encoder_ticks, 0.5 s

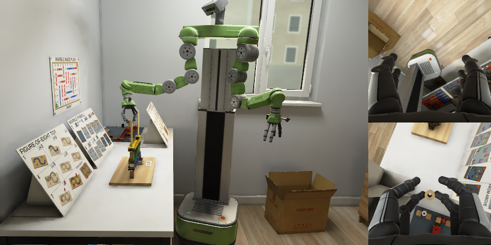R joints 78 -12 64 43 80 -135 31, 275 -535 948, 42 31 -85, 60 -80 0, 36, tips 18 -26 147, 18 26 146, -18 17 149, -18 -16 149. L joints 50 -26 25 112 123 143 -131, 246 396 921, 0 0 -100, 91 -41 0, 126, tips 18 74 147, 18 -74 147, -18 -74 147, -18 74 147. Torso joints 832. Base. Camera 1919 273 1350, -94 -25 -22, -26 96 4
2933,1907,2774,2533,2957,513,2398,36,18,-26,147,18,26,146,-18,17,149,-18,-16,149,2621,1756,2329,3318,3452,3680,560,126,18,74,147,18,-74,147,-18,-74,147,-18,74,147,832,0,0,2048

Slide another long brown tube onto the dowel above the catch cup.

2750,1780,2988,2570,2993,526,2646,36,18,-25,146,18,26,147,-18,4,145,-18,-5,145,2622,1756,2329,3318,3452,3680,559,126,18,74,147,18,-74,147,-18,-74,147,-18,74,147,832,0,0,2048
